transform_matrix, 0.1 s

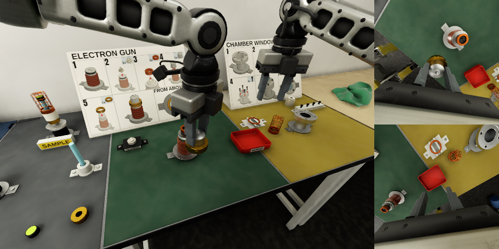R 567 -199 183, 0 0 -100, 0 -100 0, 46. L 413 7 152, 1 0 -100, 83 -56 1, 36. Base. Head 5 37. Camera 127 7 395, 80 6 -60, 8 -100 0
right matrix: 1.000 0.003 0.001 0.567 0.003 -1.000 -0.004 -0.199 0.001 0.004 -1.000 0.183; gripper: 0.046
left matrix: 0.558 0.830 0.006 0.413 0.830 -0.558 0.000 0.007 0.003 0.005 -1.000 0.152; gripper: 0.036
base: 0.000 0.000 0.000
head: 0.080 0.641

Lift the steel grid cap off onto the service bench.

right matrix: 1.000 0.003 0.002 0.567 0.003 -1.000 -0.004 -0.199 0.002 0.004 -1.000 0.183
left matrix: 0.687 0.726 0.000 0.407 0.726 -0.687 -0.001 0.004 0.000 0.001 -1.000 0.108; gripper: 0.028
head: 0.078 0.639
